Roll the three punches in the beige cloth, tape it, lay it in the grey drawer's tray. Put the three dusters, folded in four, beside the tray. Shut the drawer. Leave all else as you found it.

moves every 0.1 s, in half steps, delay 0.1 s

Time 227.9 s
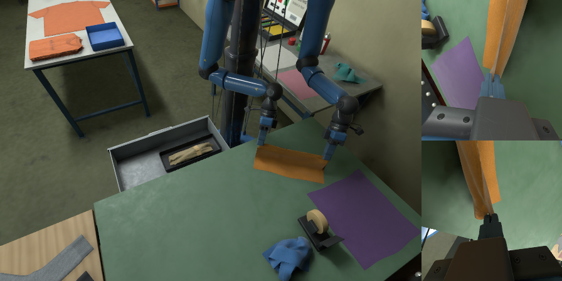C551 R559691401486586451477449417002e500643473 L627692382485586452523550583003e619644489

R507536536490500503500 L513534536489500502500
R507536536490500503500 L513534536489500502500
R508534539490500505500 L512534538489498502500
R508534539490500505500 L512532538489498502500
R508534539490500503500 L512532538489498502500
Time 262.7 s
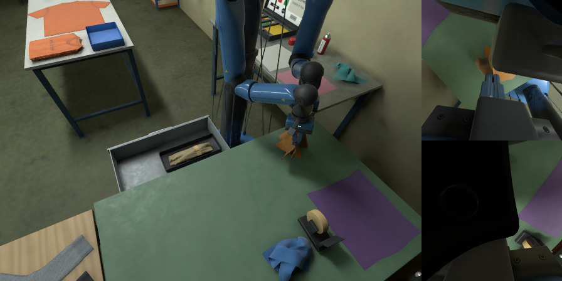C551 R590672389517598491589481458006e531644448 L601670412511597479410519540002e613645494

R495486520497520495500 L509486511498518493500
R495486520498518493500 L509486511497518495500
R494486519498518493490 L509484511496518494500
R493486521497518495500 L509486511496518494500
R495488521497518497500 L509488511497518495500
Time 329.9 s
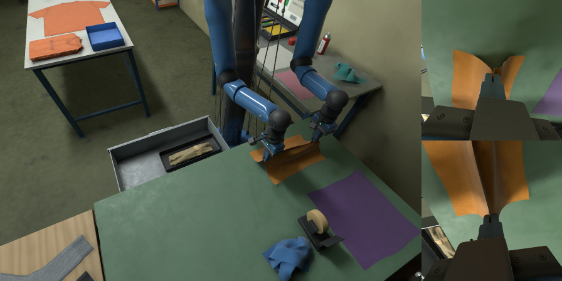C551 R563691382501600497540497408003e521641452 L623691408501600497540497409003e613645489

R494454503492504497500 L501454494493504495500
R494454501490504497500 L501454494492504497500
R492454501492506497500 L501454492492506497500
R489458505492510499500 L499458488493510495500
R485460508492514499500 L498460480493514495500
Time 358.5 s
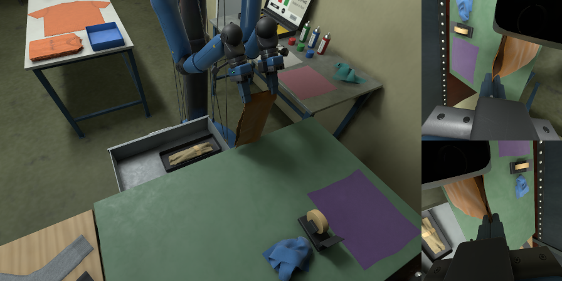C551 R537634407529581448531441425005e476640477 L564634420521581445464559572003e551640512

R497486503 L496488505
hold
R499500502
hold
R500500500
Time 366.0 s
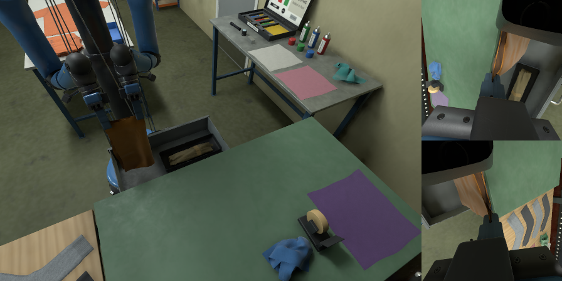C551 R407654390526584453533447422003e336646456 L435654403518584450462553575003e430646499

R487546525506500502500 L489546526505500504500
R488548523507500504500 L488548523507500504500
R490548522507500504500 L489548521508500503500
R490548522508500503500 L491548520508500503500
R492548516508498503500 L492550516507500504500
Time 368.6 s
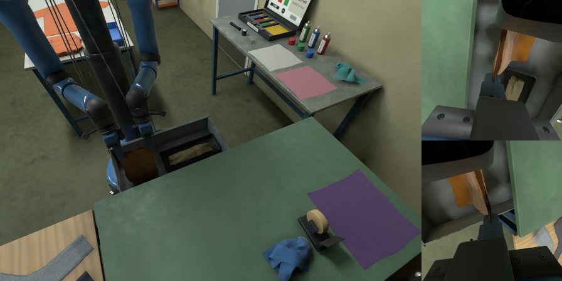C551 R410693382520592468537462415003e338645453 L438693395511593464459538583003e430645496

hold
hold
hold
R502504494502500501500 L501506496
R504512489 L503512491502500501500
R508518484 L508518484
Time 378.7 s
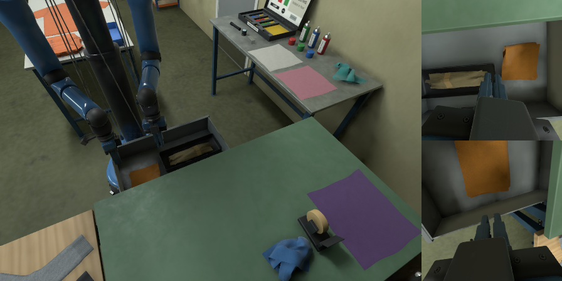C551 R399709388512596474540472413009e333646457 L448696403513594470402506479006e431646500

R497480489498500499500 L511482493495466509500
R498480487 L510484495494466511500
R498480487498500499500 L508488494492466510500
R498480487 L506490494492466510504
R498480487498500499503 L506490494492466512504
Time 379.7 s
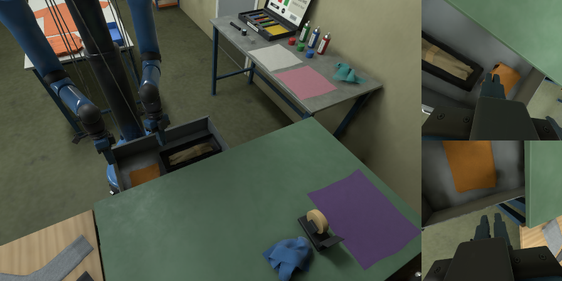C551 R398698381513595471540468414012e335646456 L452690399514593466436482425002e431646497

R498480487498500499500 L506490494494466511500
R498480487498500499500 L506490494494468511500
R498480487498500499500 L506492494492468512500
R501482485496500499500 L506492494492466512500
R501482484496500499500 L506492496492466512495
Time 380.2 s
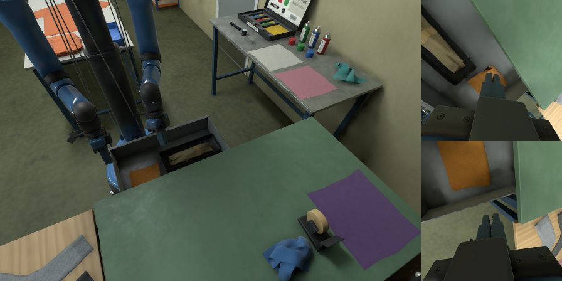C551 R398693377514594469540466415006e336646454 L453688398514592464466471411002e431646496

R501482484497500497503 L506492496492466512500
R501484484497500497494 L506492494494466513500
R501484484496500499500 L506490494494468511500
R502484482496500499500 L506490494492468510500
R502484482496500499500 L506492494492466512500
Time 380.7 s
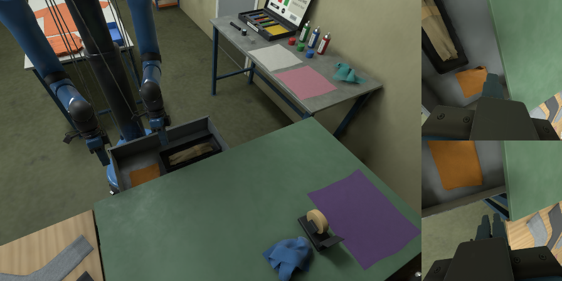C551 R398688373516593466539463416006e337645453 L455686396516592463499463407000e432645495

R501482484496500499500 L506492494492466512500
R501482484494500498500 L506492496492468512500
R501484484 L506492496494468513500
R501486485496502499500 L506492496495474509500
R501490490 L503494497496482505500
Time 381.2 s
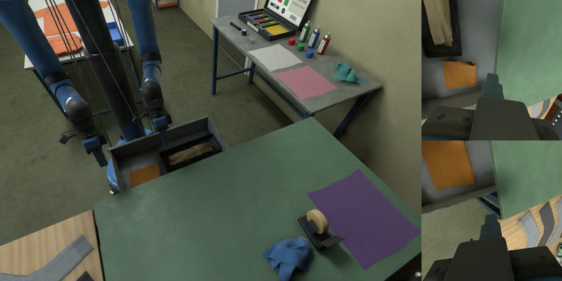C551 R398684368517591463539459417000e338645451 L457683394517591462532458415000e432645494

L501498498499490504500
R501498498
hold
hold
hold
B500503500
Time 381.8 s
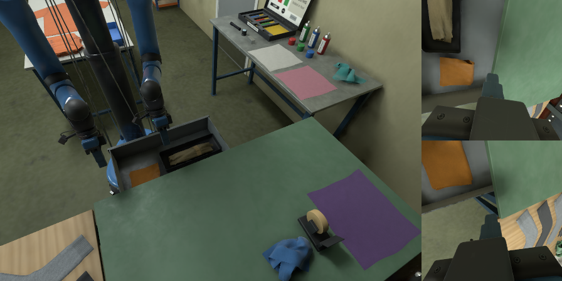C551 R399683367517591462538458418000e339645450 L457683394517591462538458418000e432645493

B501508500
B502514500
B502520500
B502527500
B503532500
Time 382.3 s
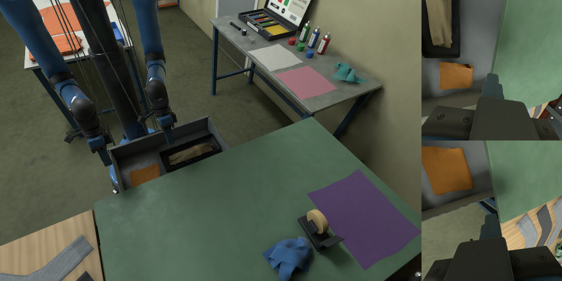C551 R405683369517591462538458417000e344645452 L463683396518591462538458418000e437645495

B504537500
B504541500
B504545500
B504549500
B505553500
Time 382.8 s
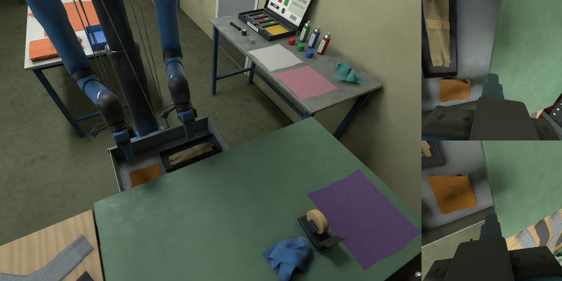C551 R426683376517591462538458418000e364645459 L485683403518591462538458418000e457645502

B505557500
B506560501
B506562501
B506563500
B506564500
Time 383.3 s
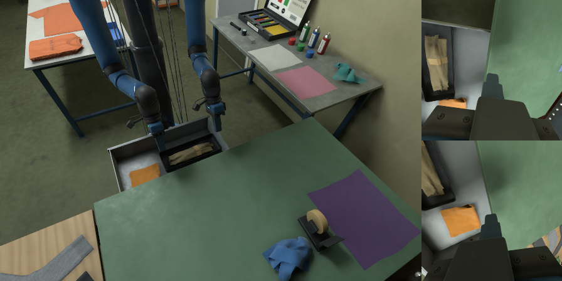C551 R457683387517591462538458418000e394645469 L516683415517591462538458418000e487645513

B506565500
B506566500
B506566500
B506565500
B506563500
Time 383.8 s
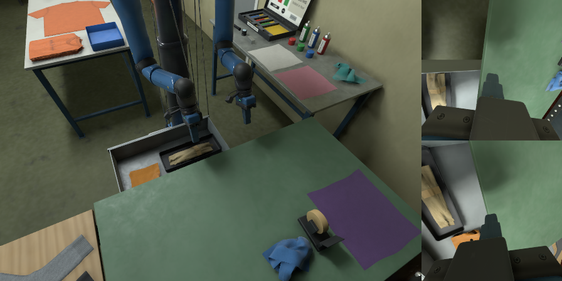C551 R491683399517591462538458418000e428645481 L550683427517591462538458418000e521645525

B506561500
B506559500
B506556500
B505553501
B504549501
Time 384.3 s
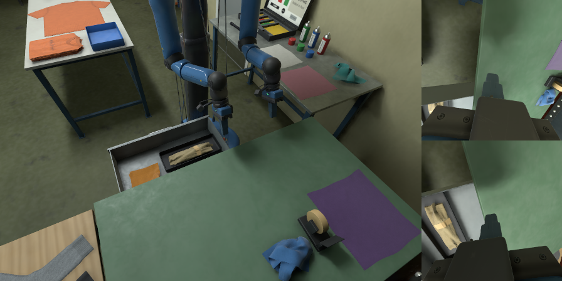C551 R523683410517591462538458418000e460645492 L581683437517591462538458418000e553645536

B504545500
B504540500
B504535500
R496500499 B503530500
B502525500
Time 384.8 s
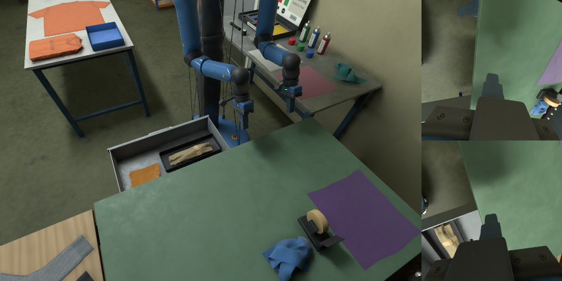C551 R544683418517591462538458418000e483645500 L603683445517591462538458418000e576645544

B501519500
L497498501 B501514500
B501508500
B501503500
B504501499
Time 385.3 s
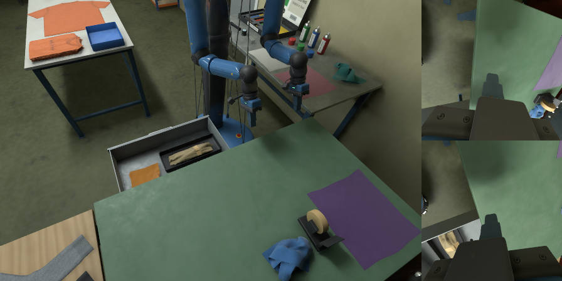C551 R552683421517591462538458418000e492645504 L611683448517591462538458418000e585645547

B509502498
B515504496
B519505495
B524507494
B528508493
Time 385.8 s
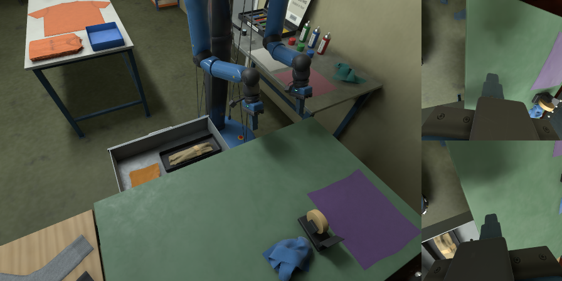C551 R554683415517591462537458417000e495645499 L613683441517591462537458417000e588645542

B531508492
B533508491
B535509491
B536510491
B537510490
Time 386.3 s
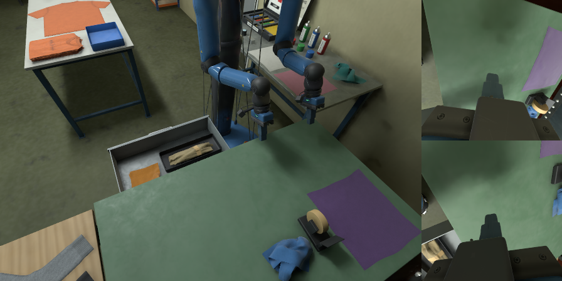C551 R561683399516591461535458416000e505645486 L621683424516591461535458416000e599645526

B537510490
B536509491
B534509491
B532508491
B529508492
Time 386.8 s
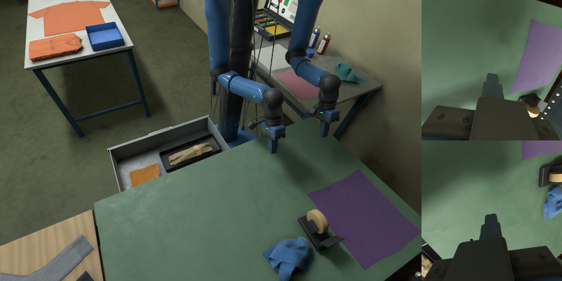C551 R569683382514591461532458415000e515645471 L630683405514591461532458415000e611645507

B525507494
B521506495
B516504496
B511503497
B506502498
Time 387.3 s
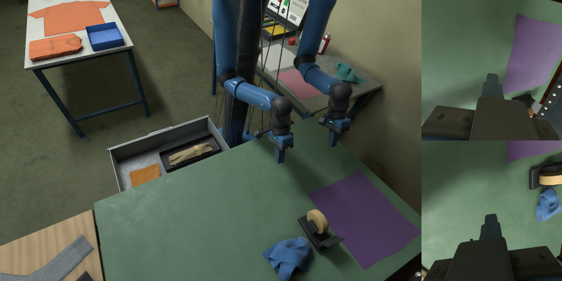C551 R574683371513591460530458414000e522645461 L635683393513591461530458414000e619645495

hold
hold
hold
hold
hold
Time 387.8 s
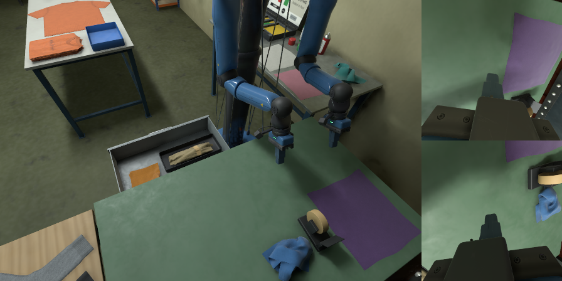C551 R573683371513591460529458414000e523645460 L635683392513591460529458414000e620645494

hold
R512506494 L508506494
R525510487500498500500 L517510489500498500500
R539516480 L529516482
R551522475498496500500 L536522475498496500500
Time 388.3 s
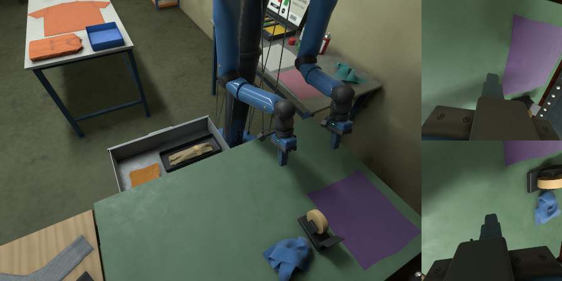C551 R577685369513591460530458414000e524645458 L637685391514591460530458414000e620645492

R555524473 L539524474
R556524471500496498500 L541524474500496500500
R555524473500494498500 L541524474500496500500
R555524473 L539524474498496500500
R555522473498496500500 L538524476498496498500
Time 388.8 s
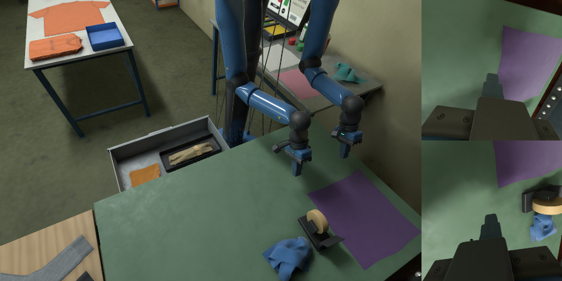C551 R592692361515591461533458416000e533642448 L648692383515591460533458416000e623644485

R555522473498496500500 L538522476498496498500
R553522473498496500500 L538522476498496500500
R553522473498496498500 L539524474500496500500
R555524473500496498500 L539524474500496500500
R553526473500496500500 L536524475498496500500
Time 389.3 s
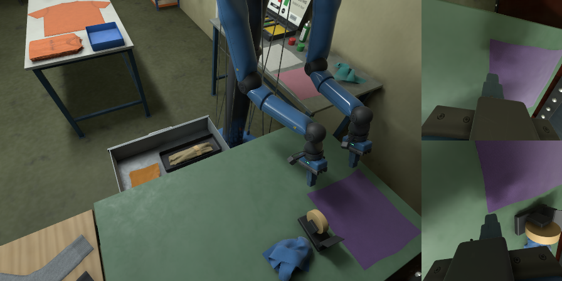C551 R607699354517590460536457417000e544636438 L659699376517590461536457417000e626641477

R547530472 L534530475
R538536476498498500500 L532536476500498500500
R527534481 L523534481
R515528487 L515528487
R507516495 L508514494
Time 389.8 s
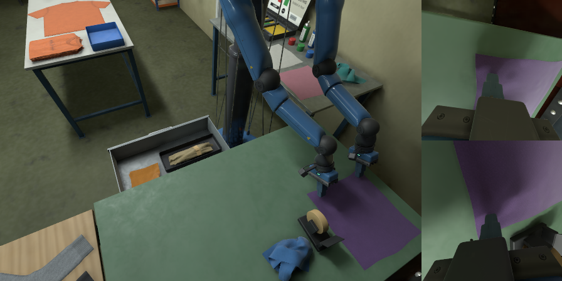C551 R618707347518590460538456418000e557624426 L667708370518590461538457418000e631637467

R500504500
hold
hold
L500500502
hold
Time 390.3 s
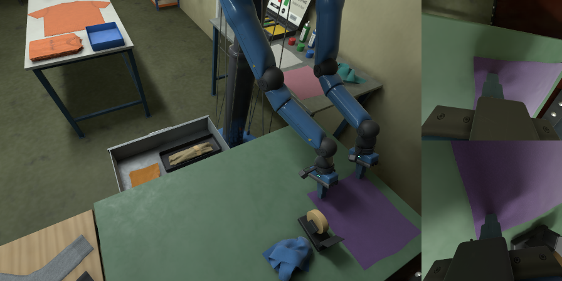C551 R618709347518590460538456418000e559621423 L667709369518590460538456418000e632636466

hold
hold
L500500502
hold
hold
hold
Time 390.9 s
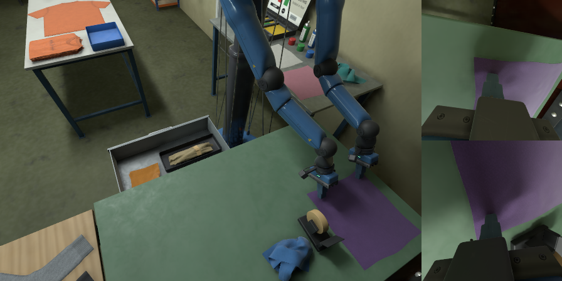C551 R618709346518590460538456418000e559621423 L667709369518590460538456418000e632637466

hold
R500500500 L500502500
R500502500
hold
L500500498
hold
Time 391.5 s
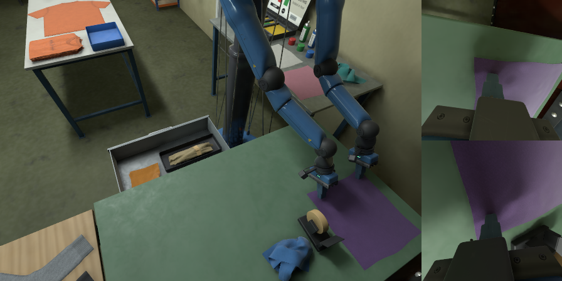C551 R618709346518590460538456418000e559621423 L667709369518590460538456418000e632637466

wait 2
R500500500
R500502500 L500502500
hold
R500502498
R499502504 L497504503
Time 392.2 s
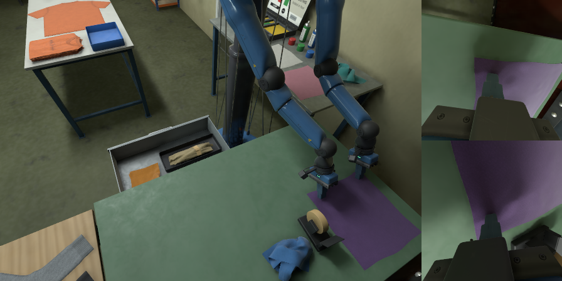C551 R618709346518590460538456418000e559620423 L668709369518590460538456418000e632636465

R495502511 L493504511
R491504523 L489506522
R485508531 L484510533
R481512539 L483512541
R479516540502500500500 L482516543
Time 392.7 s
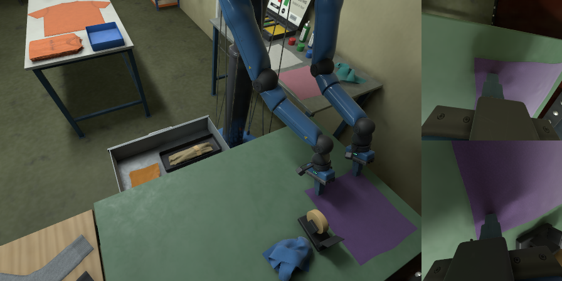C551 R616709351518589459537455419000e556626428 L665709374518590460537456419000e630639470

R481520541 L481520541
R481524541 L481524541
R479526540 L483526541
R476530542 L482528545
R476532544 L479530547
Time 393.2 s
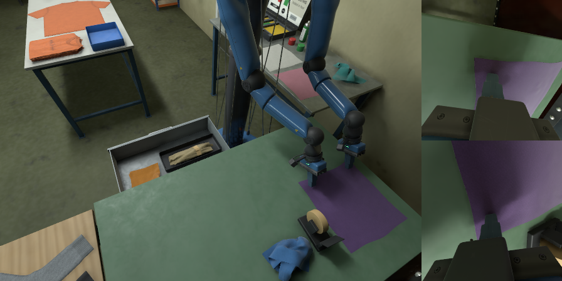C551 R612709361520589458537454419000e548634438 L661709383519589458537454419000e626642481

R475534546 L479532547
R473536545 L479534547
R473538547 L479536549
R473538547 L478536551
R473540547 L478538551
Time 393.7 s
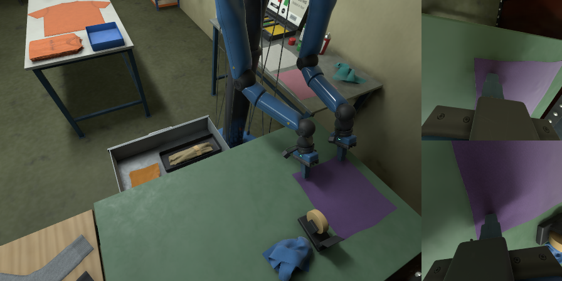C551 R608709371520588457537453420000e540640447 L656709393519588457537453420000e622645492

R471542547 L480538551
R471542549 L480540553
R471542549 L478540552
R471544549 L478542552
R470544551 L480542553
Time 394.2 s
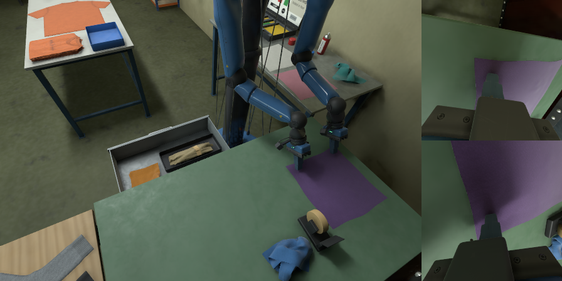C551 R603709381521588457536452420000e532643456 L651709404520588456537452420000e619646503

R470544551 L480542553
R471546549 L478542554
R469546548 L478542554
R468544550 L478542554
R468546550 L480542555
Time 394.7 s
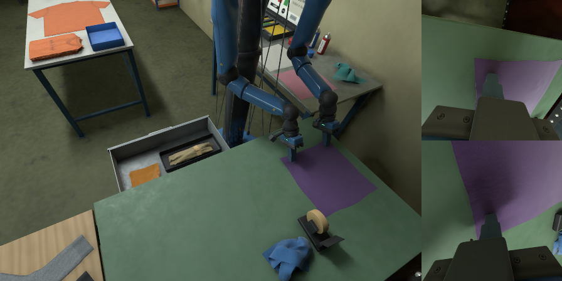C551 R598709392521588456536452420000e524645463 L646709415520588456537452420000e616645515

R468546550 L480542555
R466546550 L478542554
R466546550 L478542554
R468546550 L479542557
R469544546 L482542551
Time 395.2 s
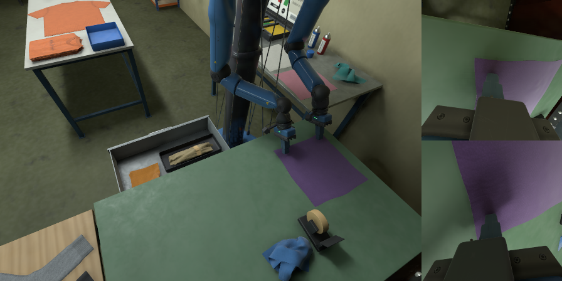C551 R593709403521587456536452420000e516646470 L641709425520588456537452420000e614643526

R473544537 L484540544
R478544526 L489540532
L495540523
hold
hold
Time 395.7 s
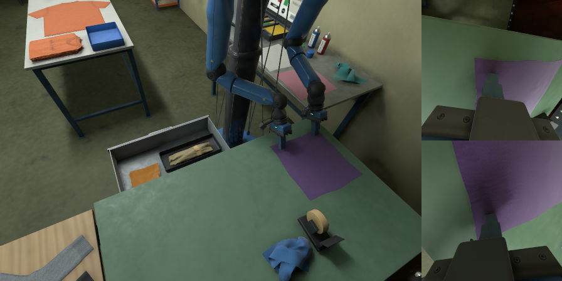C551 R591709409521588457536452420000e510645473 L638709431519588456537452420000e614641533

R486530507511500507500 L501528515
R484516507 L501512515513500505500
R487492501511500507500 L502488509
R491468496511500507500 L506466499509500504500
R499460479513500507500 L512460484513500505500
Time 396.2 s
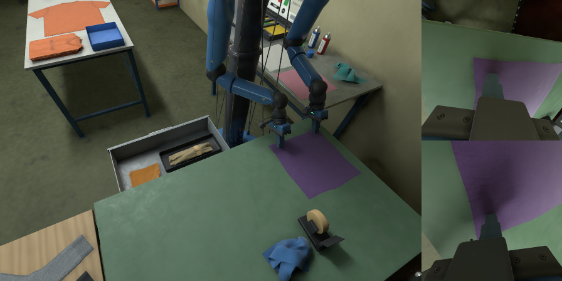C551 R589707410518591462538458418000e510646473 L638707433517591461538458418000e613641533

R502472466517500508510 L519470471517500508510
R505482452519500508500 L523480462519500508500
R506488446520500511520 L528488457523500509520
R508490446522500511500 L529492455522500511500
R508494446520500511517 L529494455520500511514
